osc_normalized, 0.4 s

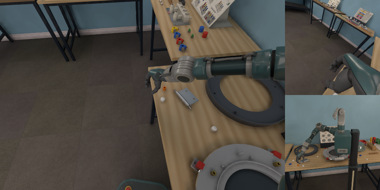R 529 20 912, -15 22 -96, 81 59 0, 28, tips 15 25 124, 23 67 125, 6 69 125, -10 40 65, -21 39 58. Base. Camera 126 6 1439, 56 7 -82, 13 -99 0

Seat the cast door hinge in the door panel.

[0.023, -0.166, -0.050, -0.064, -0.020, 0.422, 0.37, -0.003, -0.011, 0.003, 0.000, 0.013, 0.003, 0.000, 0.000, 0.000, 0.000, -0.003, 0.008, 0.000, 0.000, 0.000, 0.000, 0.000, 0.000]
